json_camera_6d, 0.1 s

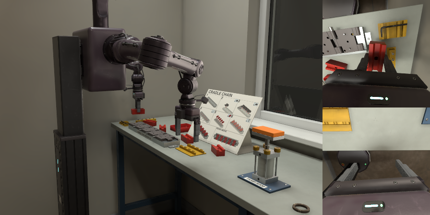R 106 117 1256, -1 99 17, 55 14 -82, 110. L -155 16 2008, 0 98 18, -28 -17 94, 40. Base. Camera 471, 0 -98 -17
{"right": {"position": [0.106, 0.117, 1.256], "rotation": [0.835, -0.088, 0.543, 0.550, 0.144, -0.822], "gripper": 0.110}, "left": {"position": [-0.155, 0.016, 2.008], "rotation": [-0.959, 0.051, -0.279, -0.284, -0.168, 0.944], "gripper": 0.040}, "base": [0.000, 0.000, 0.000]}

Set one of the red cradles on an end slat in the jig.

{"right": {"position": [0.106, 0.117, 1.256], "rotation": [0.835, -0.087, 0.543, 0.550, 0.145, -0.822], "gripper": 0.110}, "left": {"position": [-0.152, 0.028, 1.966], "rotation": [-0.932, 0.064, -0.356, -0.362, -0.164, 0.918], "gripper": 0.031}, "base": [0.000, 0.000, 0.000]}
